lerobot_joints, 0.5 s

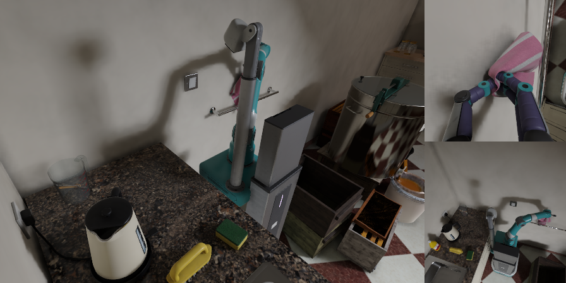R joints 58 10 82 11 65 100, 385 -349 265, 63 -25 -74, -76 0 -65, 0, tips 0 -4 117, 10 3 121, -10 3 122. Torso joints 519. Camera -572 801 744, 61 -57 -56, -66 -75 4
{"j1.pos": 58.0, "j2.pos": 9.8, "j3.pos": 81.9, "j4.pos": 11.2, "j5.pos": 65.4, "j6.pos": 99.9, "grip.pos": 0, "thumb_x.pos": 0.0, "thumb_y.pos": -3.9, "thumb_z.pos": 117.3, "index_x.pos": 9.7, "index_y.pos": 3.5, "index_z.pos": 121.1, "middle_x.pos": -9.7, "middle_y.pos": 3.4, "middle_z.pos": 121.7, "t1.pos": 518.9}

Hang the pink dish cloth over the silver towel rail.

{"j1.pos": 60.0, "j2.pos": 8.6, "j3.pos": 99.5, "j4.pos": 20.6, "j5.pos": 50.2, "j6.pos": 92.9, "grip.pos": 0, "thumb_x.pos": 0.0, "thumb_y.pos": 15.9, "thumb_z.pos": 104.3, "index_x.pos": 9.7, "index_y.pos": -16.6, "index_z.pos": 108.9, "middle_x.pos": -9.7, "middle_y.pos": -17.0, "middle_z.pos": 109.2, "t1.pos": 518.9}
